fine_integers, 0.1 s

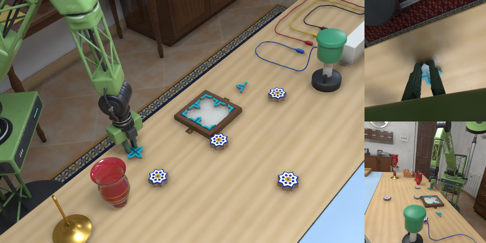R 572 -77 1, 0 0 -100, 72 69 0, 18. Base. Camera 896 -1097 1098, -10 72 -69, 99 1 -13
57180,-7663,75,12308,28886,3,1772,0,0,0

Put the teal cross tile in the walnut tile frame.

57261,-7604,1775,12314,28887,1,984,12,19,-2
